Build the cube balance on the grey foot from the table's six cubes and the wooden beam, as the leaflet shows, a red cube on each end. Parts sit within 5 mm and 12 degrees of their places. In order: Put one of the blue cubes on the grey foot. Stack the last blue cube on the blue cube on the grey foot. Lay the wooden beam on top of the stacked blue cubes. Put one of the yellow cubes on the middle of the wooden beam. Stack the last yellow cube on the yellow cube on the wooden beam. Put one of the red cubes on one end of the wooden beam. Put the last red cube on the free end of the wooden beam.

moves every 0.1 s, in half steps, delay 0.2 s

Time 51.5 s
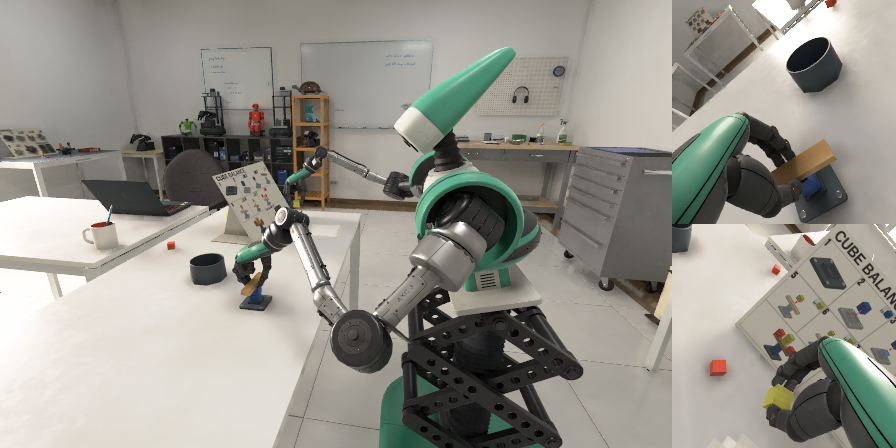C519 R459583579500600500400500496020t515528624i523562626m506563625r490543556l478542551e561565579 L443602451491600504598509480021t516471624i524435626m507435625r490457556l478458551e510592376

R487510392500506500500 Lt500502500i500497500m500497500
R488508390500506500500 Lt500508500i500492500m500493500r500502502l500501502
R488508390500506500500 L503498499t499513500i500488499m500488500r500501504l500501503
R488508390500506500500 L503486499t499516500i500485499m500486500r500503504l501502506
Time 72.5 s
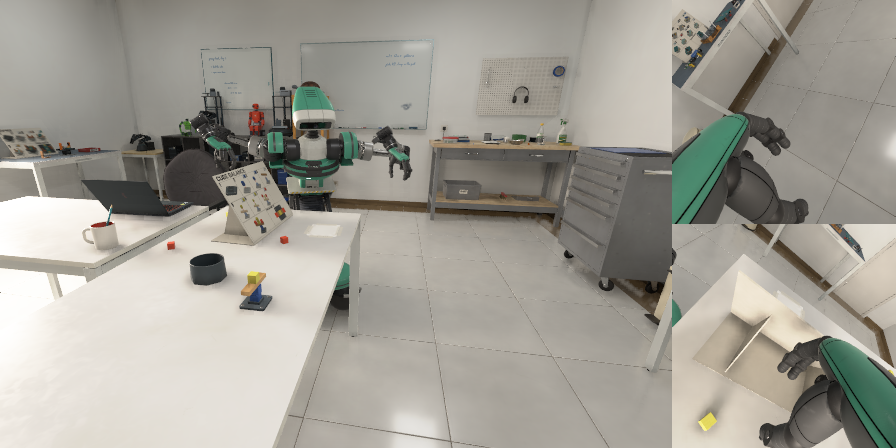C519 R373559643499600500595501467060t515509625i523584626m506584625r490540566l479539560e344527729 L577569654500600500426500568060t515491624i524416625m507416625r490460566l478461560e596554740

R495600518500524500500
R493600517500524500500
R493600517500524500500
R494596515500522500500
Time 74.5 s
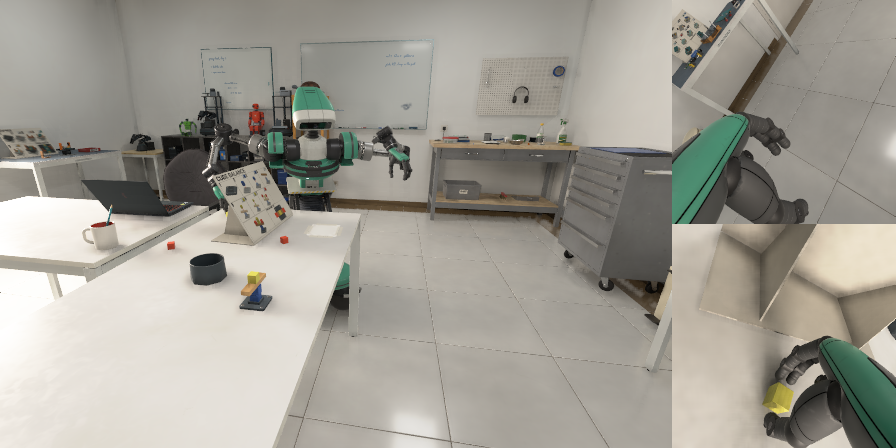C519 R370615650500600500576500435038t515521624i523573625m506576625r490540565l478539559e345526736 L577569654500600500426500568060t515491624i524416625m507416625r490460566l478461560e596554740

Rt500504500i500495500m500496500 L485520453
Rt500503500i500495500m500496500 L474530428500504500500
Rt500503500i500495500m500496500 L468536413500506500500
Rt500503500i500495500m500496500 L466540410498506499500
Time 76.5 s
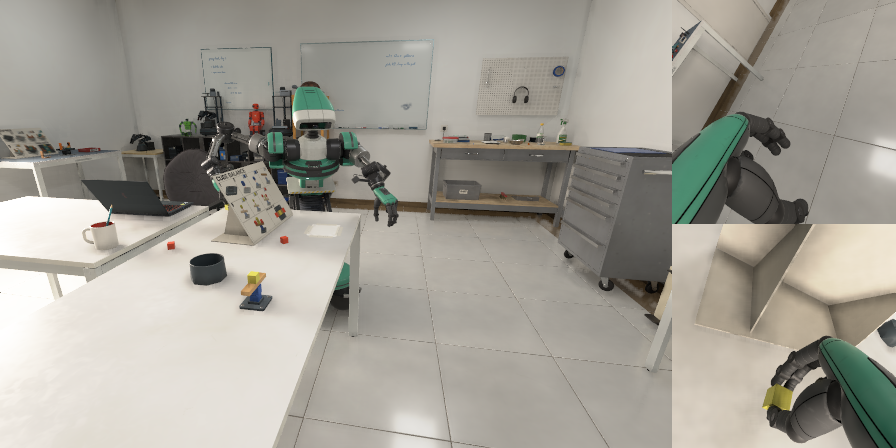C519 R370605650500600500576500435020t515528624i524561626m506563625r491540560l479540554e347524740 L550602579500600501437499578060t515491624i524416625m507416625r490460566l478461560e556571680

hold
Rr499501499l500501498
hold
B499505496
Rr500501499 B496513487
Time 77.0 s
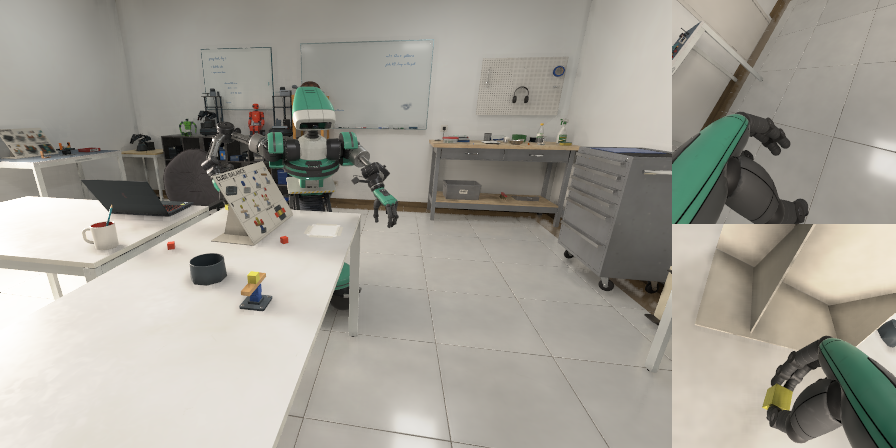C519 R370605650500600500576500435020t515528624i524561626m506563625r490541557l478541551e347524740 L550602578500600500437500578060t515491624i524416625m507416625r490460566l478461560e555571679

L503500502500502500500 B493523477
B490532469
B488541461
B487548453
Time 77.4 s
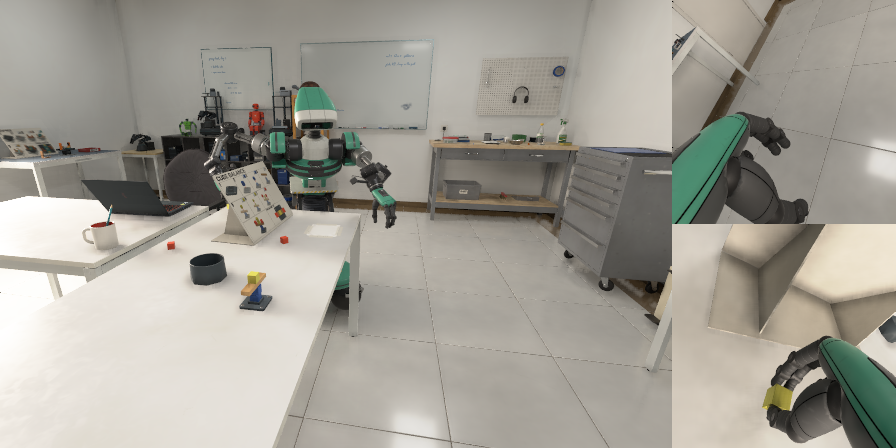C519 R371606657500600500573500432020t515528624i524561626m506563625r490542556l478542551e351524746 L549602578500600500441500581060t515491624i524416625m507416625r490460566l478461560e557571679

B486553447
B485558443
B484560441
B484561441
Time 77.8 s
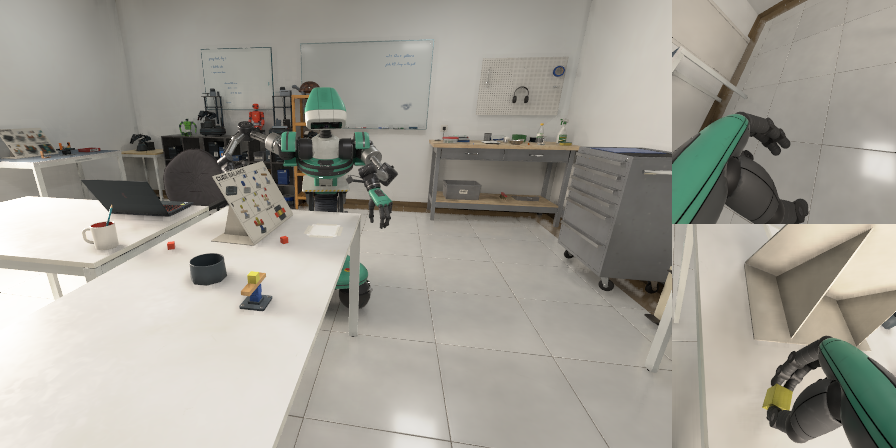C519 R378605679500600500563500423020t515528624i524561626m506563625r490542556l478542551e368524768 L543602576500600500452500588060t515491624i524416625m507416625r490460566l478461560e564571676

B484559442
Rt503511498i498491498m500496499r500501500 B485557445
L498500499 B486552449
B488546455
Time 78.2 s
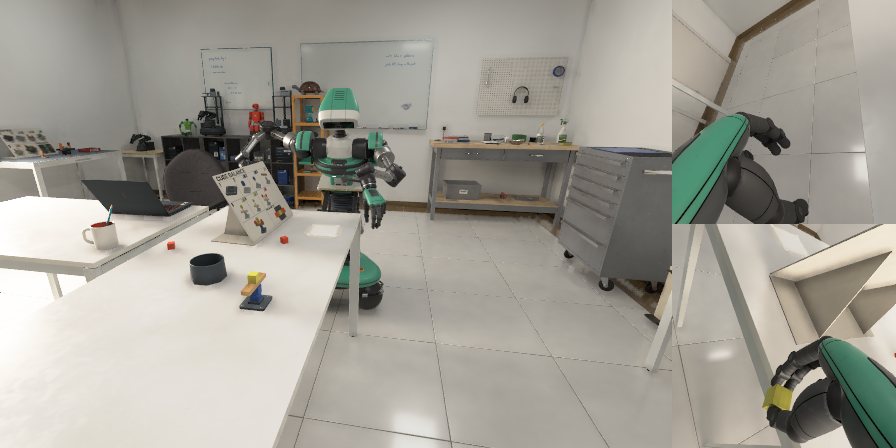C519 R391605704500600500550500413020t515528624i524561626m506563625r490542556l478542551e395524794 L536602576500600500468500595060t515491624i524416625m507416625r490460566l478461560e573571670

B490538462
B492529471
B494519481
B497510491
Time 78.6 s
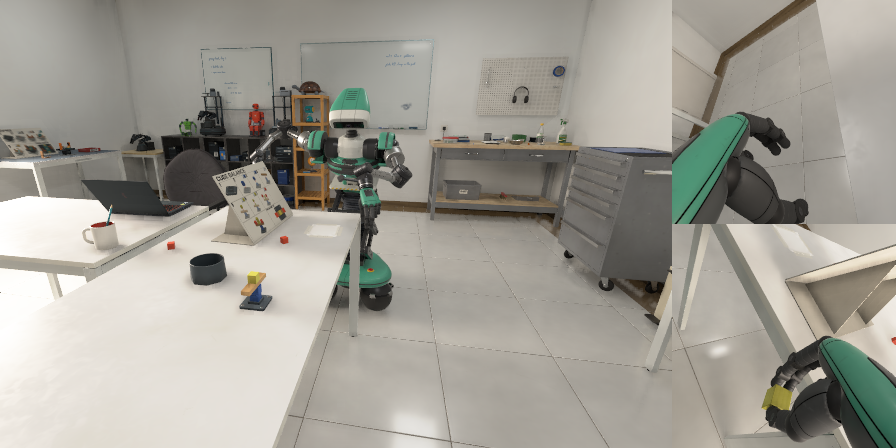C519 R402605721500600500539500408020t516527625i524561626m506563625r490543556l478542551e419524810 L531602576500600500479500598060t515491624i524416625m507416625r490460566l478461560e580571665

B499505495
B501508492
B502515485
B503523478
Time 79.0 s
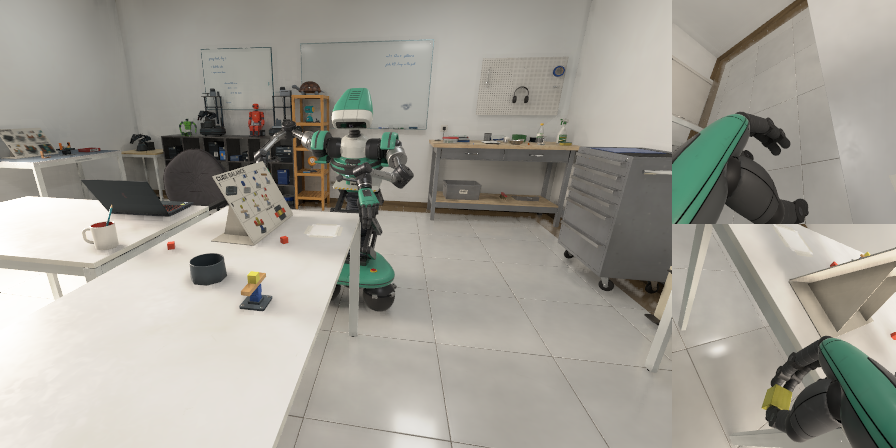C519 R405605725500600500536500407020t516527625i524561626m506563625r490543556l478542551e427524815 L529602576500600500482500598060t515491624i524416625m507416625r490460566l478461560e581571663

B504530471
B505537463
B506543456
B507549451
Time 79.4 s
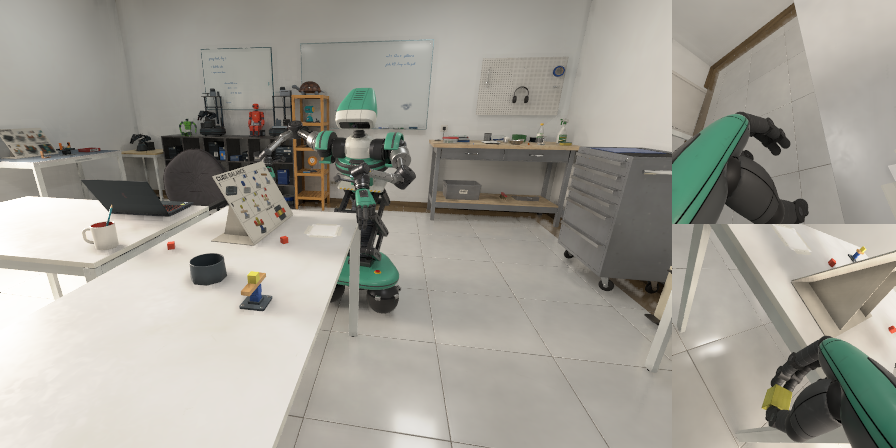C519 R411605729500600500530500405020t516527625i524561626m506563625r490543556l478542551e437524817 L525602572500600500489500599060t515491624i524416625m507416625r490460566l478461560e583571657

B508554446
B509559440
B511564435
B512568431
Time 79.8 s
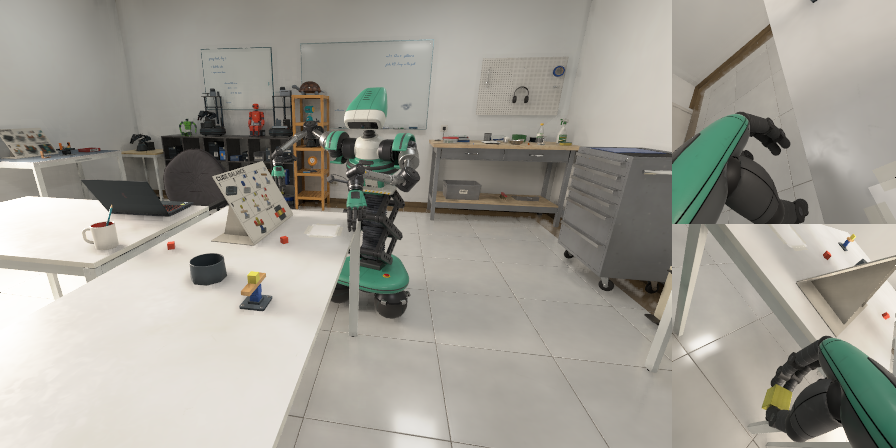C519 R425605738500600500516500401020t516527625i524561626m506563625r490543556l478542551e462524821 L515602567500600500503500600060t515491624i524416625m507416625r490460566l478461560e584571642

B512571429
B512574426
B513576424
Rt501512497i498491496m500498499 B513576423
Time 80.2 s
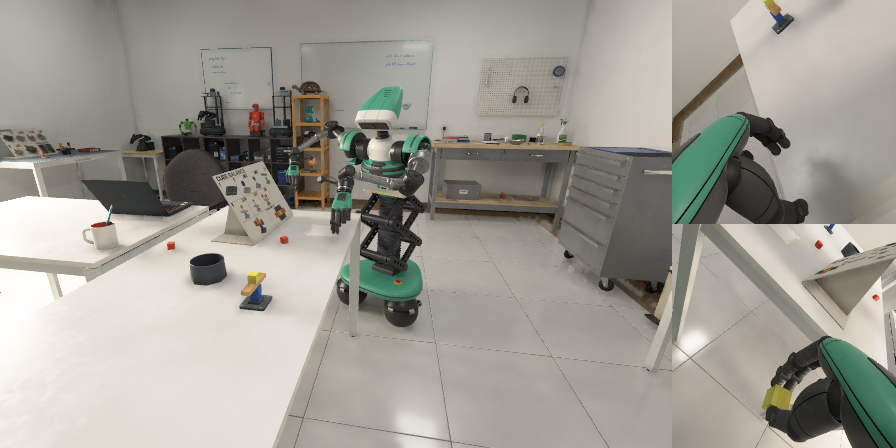C519 R445605746500600500496500400020t516527625i524561626m506563625r490543556l478542551e496524821 L500602560500600500523500597060t515491624i524416625m507416625r490460566l478461560e583571622

B513576423
B513576423
B513576424
B512574426
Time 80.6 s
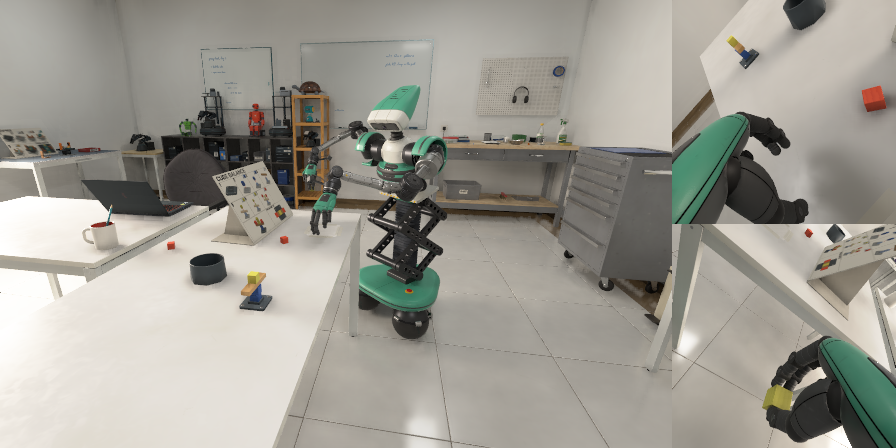C519 R469605751500600500475500403020t515527625i524560625m506563625r490543556l478542551e535524813 L483602558500600500543500590060t515491624i524416625m507416625r490460566l478461560e577571600

B512571429
B511567432
B511563436
B509559440
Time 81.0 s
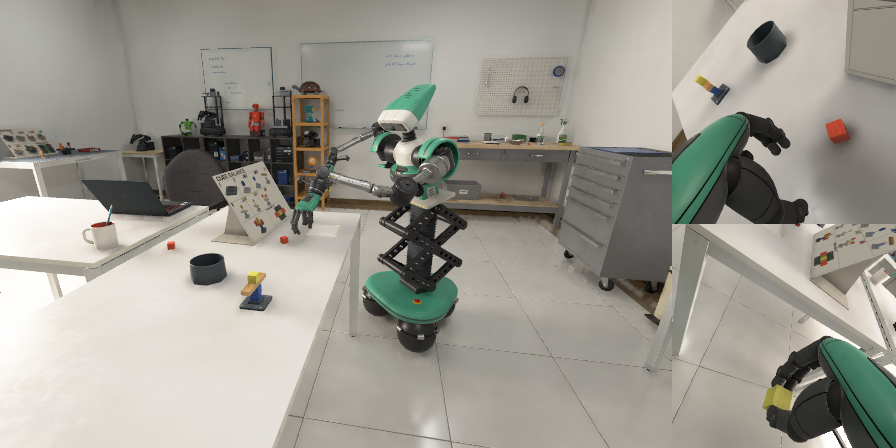C519 R493605750500600500455500411020t515527625i524560625m506563625r490543556l478542551e571524797 L467602558500600500561500579060t515491624i524416625m507416625r490460566l478461560e567571580

R499500502 B508555446
B507549451
B507543457
B505536463
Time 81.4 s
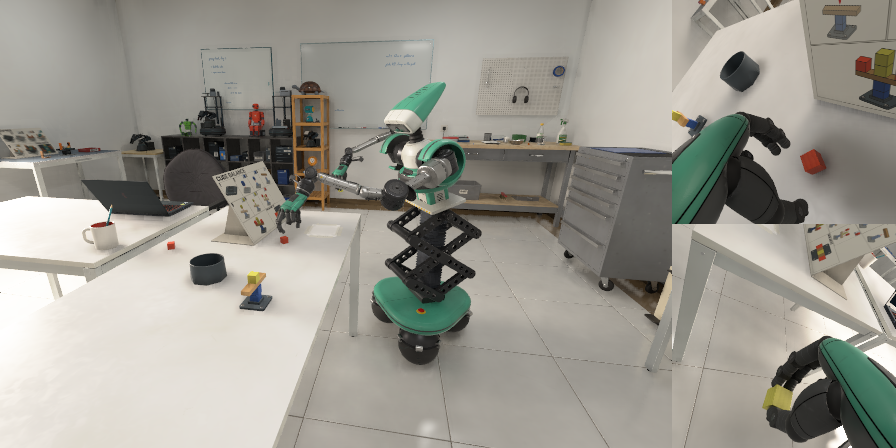C519 R511605746500600500441500419020t515527625i524560625m506563625r490543556l478542551e597524779 L454602561500600500573500568060t515491624i524416625m507416625r490460566l478461560e556571566

B504529471
B503522478
B502515485
Rt503512497 B500508492
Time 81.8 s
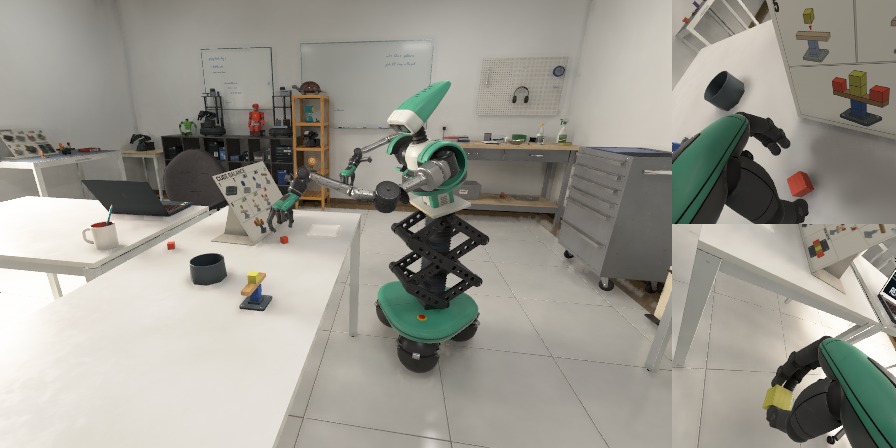C519 R521605742500600500434500425020t515527625i524560625m506563625r490543556l478542551e611524765 L446602564500600500579500561060t515491624i524416625m507416625r490460566l478461560e547571558

hold
hold
hold
hold
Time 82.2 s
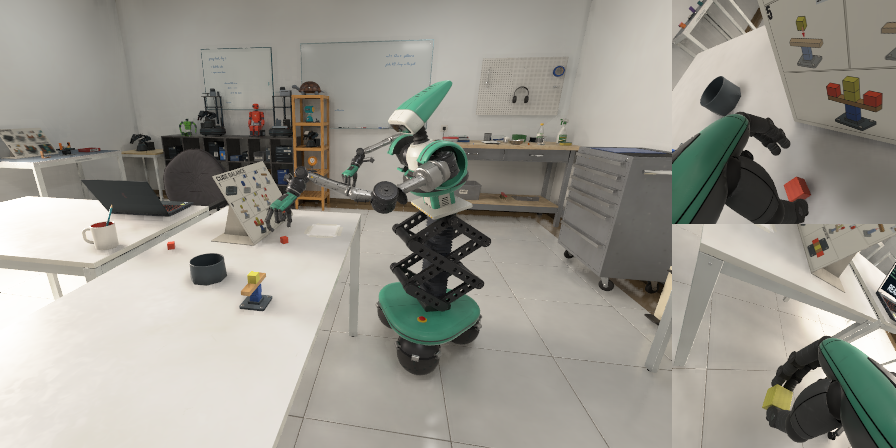C519 R524605742500600500432500427020t515527625i524561625m506563625r490543556l478542551e614524761 L444602565500600500581500559060t515491624i524416625m507416625r490460566l478461560e545571556

L517510486500494500500t500498500i500501500m499501500
L533518477500490500500t500494500i500505500m499505500
L530528480
L512532491t500495500i500505500m500505500
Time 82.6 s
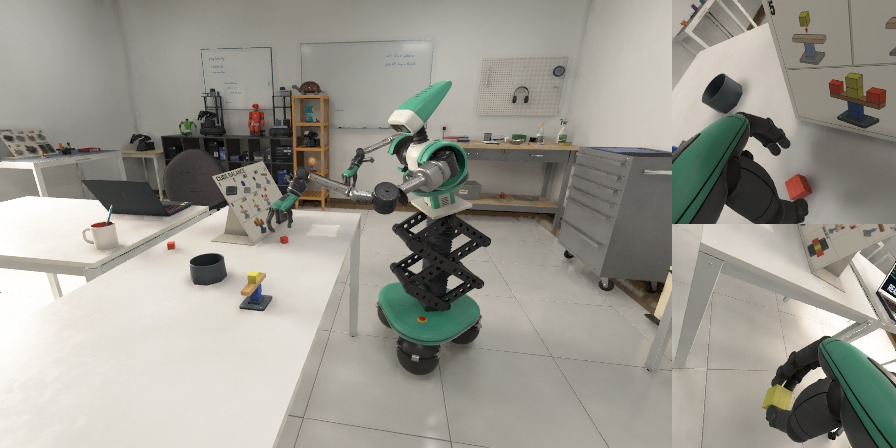C519 R523605742500600500432500427020t515527625i524561625m506563625r490543556l478542551e614524761 L446604563500600500579500561059t515490624i524416625m506417625r490460566l478461560e546572555

L501534498t500496500i500505500m500505500
L499530502t500496500i500505500m500504500
L500524500t500501500i501500500m501500500
L500518500t500496500i500502500m500502500r500500499l500500499
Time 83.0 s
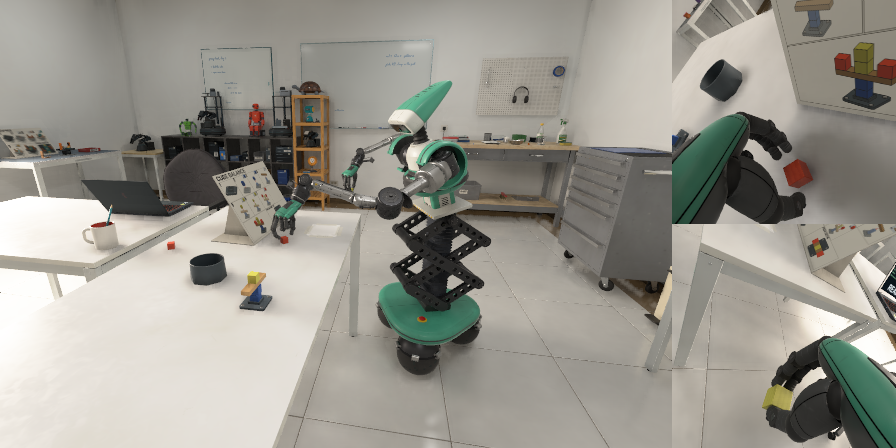C519 R523605742500600500432500427020t515527625i524561625m506563625r490543556l478542551e614524761 L449610561500600500578500563045t515484624i524423625m506424625r490460566l478461560e549576552

L500510500t500499500m500501500r499500500l501500500
Lt500498500m500502500r499500500
Lt500494499i500504499m500504499r500500499l500500499
Lt500499500i501500500m501500500r501500500l500500501
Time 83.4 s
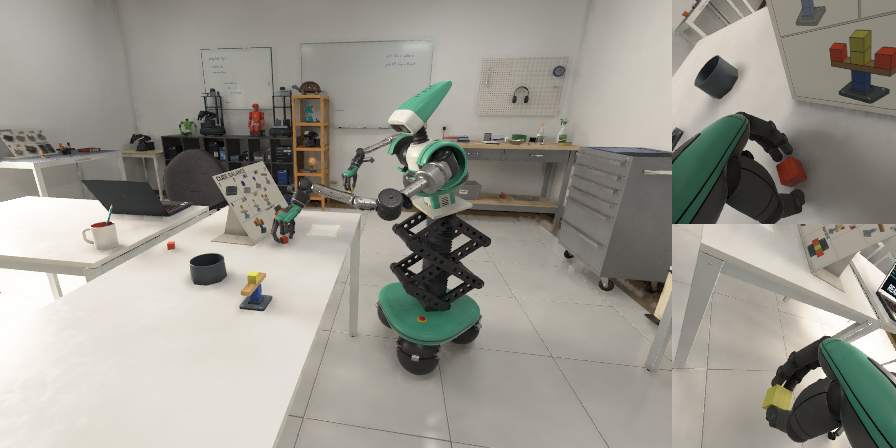C519 R524605742500600500432500427020t515527625i524561625m506563625r490543556l478542551e614524761 L449613561500600500578500563041t515481624i524426625m506426625r490460566l479461559e550577553

R497496496 Lt500499500i500502500m500502500l500500501
R483486481500506500500 Lt500498501i500503501m500504501r500500501
R466472463500510500500 Li500504500
R450458442500514500500 Lt500496500i500505500m500505500
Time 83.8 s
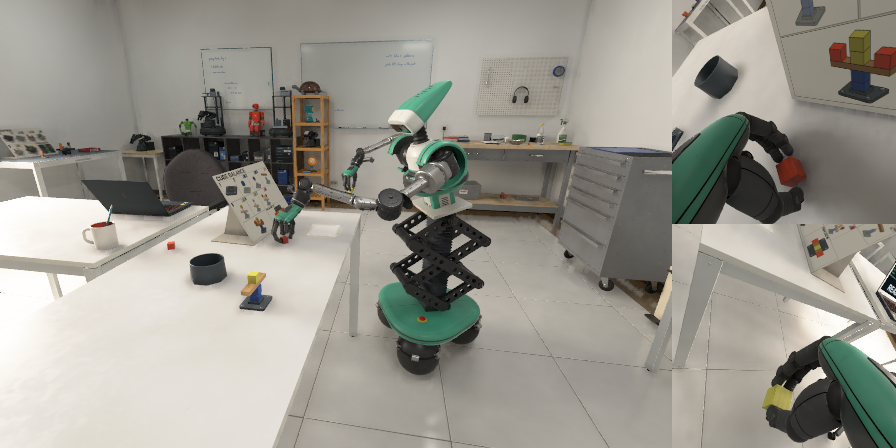C519 R523605741500600500432500427020t515527625i524561625m506563625r490543556l478542551e614524761 L449613561500600500578500563036t515479624i524428625m507428625r490460566l479461560e550577553

R438450431500516500500 Lt499495500i500506500m500506500
R435448424500516500500 Lt499495500m500506500
R432448425502516501500 Lt500496500i500505500m500506500
R434448426501518503500 Lt501500500i500506500m500501500
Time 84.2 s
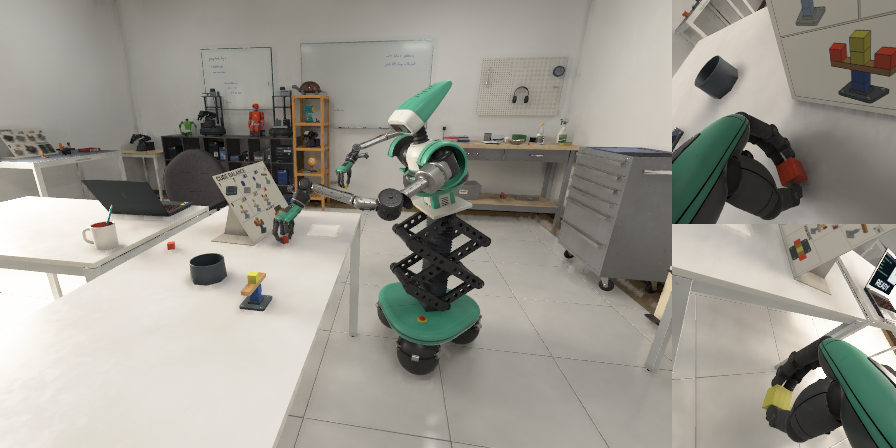C519 R512596730501600500425500434020t515527625i524561625m506563625r490543556l478542551e608521762 L449613561500600500578500563024t515474624i524434626m506435626r490460566l479461560e550577553

R435448427499518502500 Lt500498499i500502499m500502499
R446456440499514502500 Lt500492498i499502499m500504498r500500499l500500498
R460466457499512502500e454502500 Lt501487497i499503499m500505498r500500497l501500497
R479480477e476500498 Lt501486497i499505499m499506498
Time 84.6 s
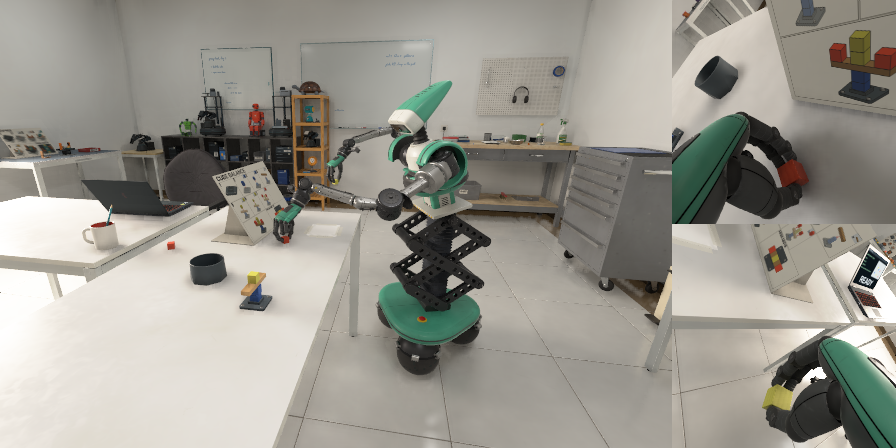C519 R499586715501600500418501443020t515527625i524561625m506563625r490543556l478542551e594519763 L449613561500600500578500563022t515474624i524437625m507437626r490460566l479461560e550577553

Lr500500497l501499497
L502488501t501488497i499506498r500500497
L502472501m500507497r500500497l500500498
L510450503r500500497l500500498
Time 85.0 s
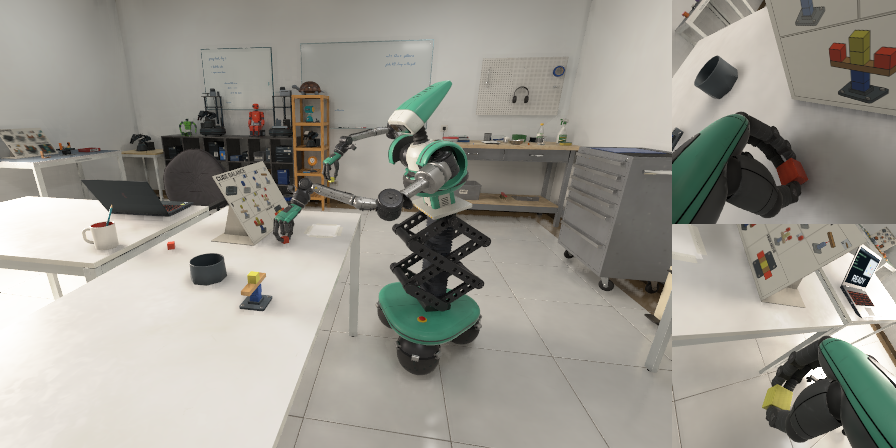C519 R495583711500600500416500446020t515527625i524561625m506563625r490543556l478542551e588520763 L449613561500600500578500563020t515472624i524437626m506437626r490460563l479460556e550577553

L525436509
L549434523r500499497l500499498e516492472
Ri499492498m499498500 L568442534
L569456532
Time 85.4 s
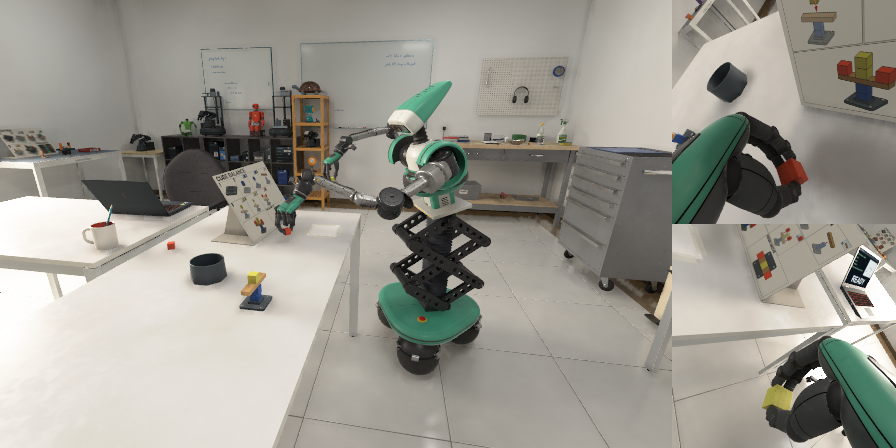C519 R495583711500600500416500446020t515527625i524561625m506563625r490543556l478542551e588520763 L452603563500600500578500563020t515472624i524437625m506438625r490460559l479460554e550576551

R500500500 L555470524r500499498l500499498
L529484514
hold
Lr499498499
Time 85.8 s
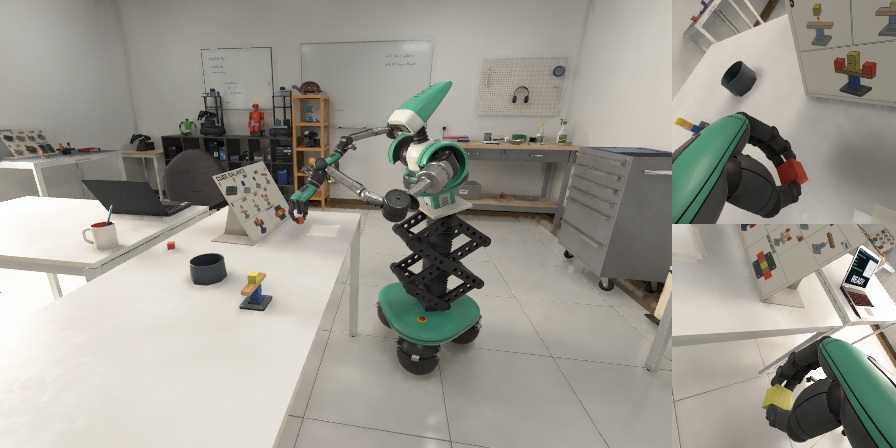C519 R495583711500600500416500446020t515527624i524561626m506564626r490543556l478542551e588520764 L464594568499600500578501563020t515472624i524437625m506438625r490459557l478459552e554576545

hold
hold
B502502501
B504505504
B508509507
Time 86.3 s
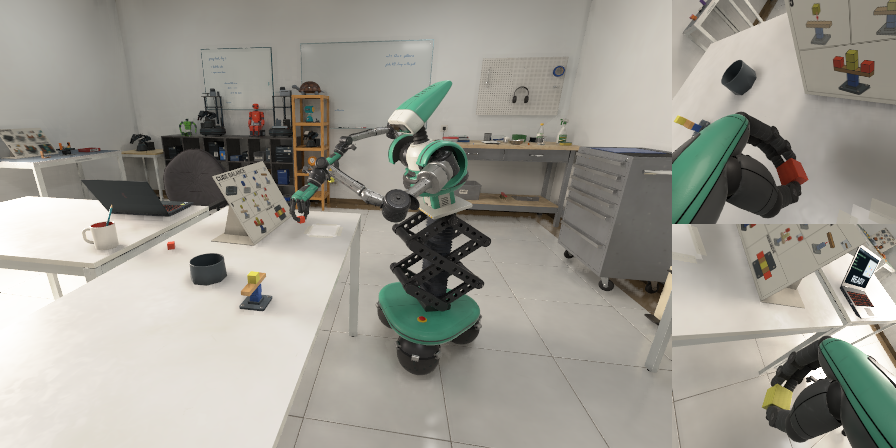C519 R495583711500600500416500446020t515527624i524561626m506564626r490543556l478542551e588520764 L465594569500600500578500563020t515472624i524437625m506438625r490457556l478458551e554576545

B511513510
B515517513
B518520517
Rt501511498m500497499 L501500498 B521523519
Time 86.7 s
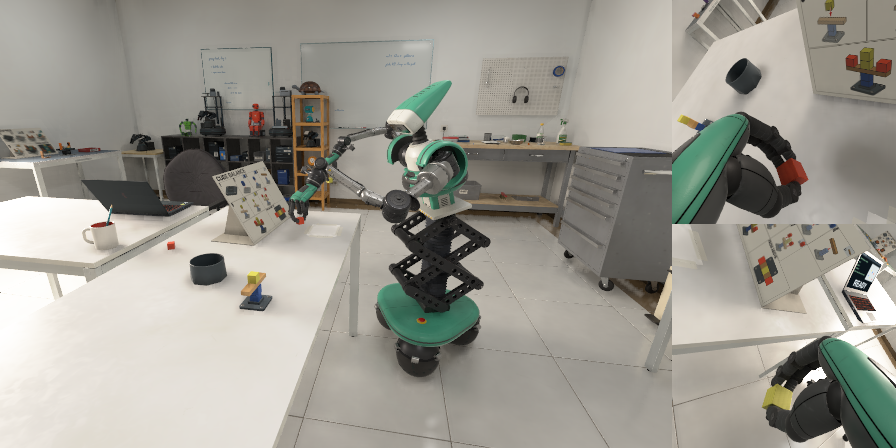C519 R491583705500600500417500445020t515527624i524561626m506564626r490543556l478542551e584520759 L464594563500600500577500564020t515472624i524437625m506438625r490457556l478458551e553576541

B523527522
B526530525
B529533527
B532536529
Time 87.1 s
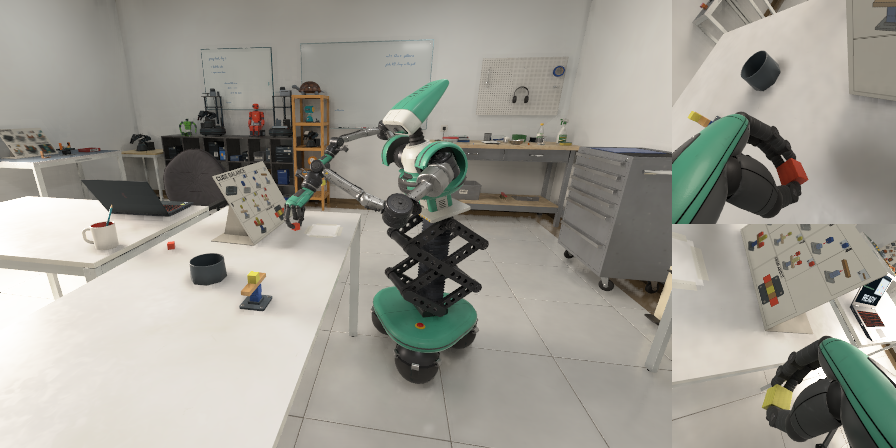C519 R482583688500600500420500441020t515527625i524561626m506563625r490543556l478542551e571520747 L461594544500600500573500568020t515472624i524437625m506438625r490457556l478458551e552576527

B533539531
B535542534
B537544535
B539546537
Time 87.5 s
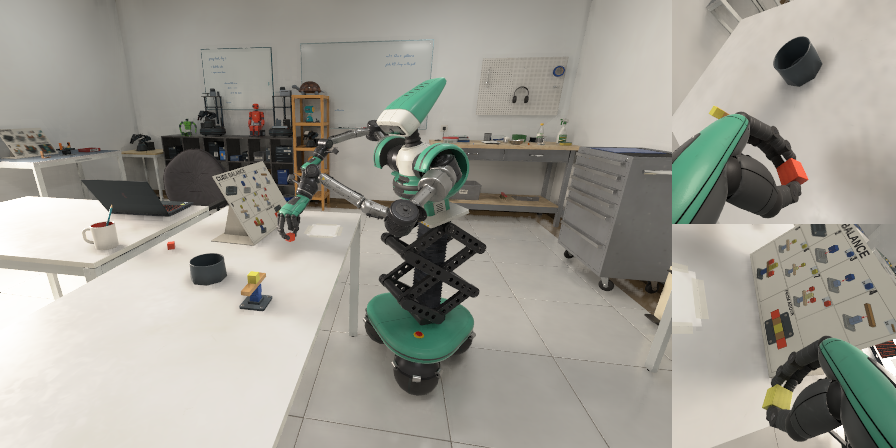C519 R468583660500600500425500434020t515527625i524561626m506563625r490543556l478542551e553520726 L460594515500600500568500574020t515472624i524437625m506438625r490457556l478458551e552576505

B540547538
B541548539
Lt500488497m500506498 B541549539
B542550540
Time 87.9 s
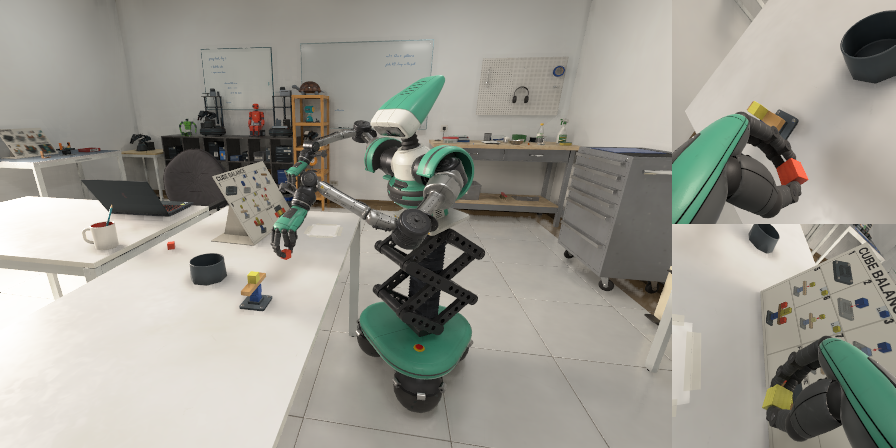C519 R455583623500600500432500427020t515527625i524561626m506563625r490543556l478542551e532520698 L462594479500600500560500580020t515472624i524437625m506438625r490457556l478458551e554576478

B542550540
B543550541
B542550540
B542549540
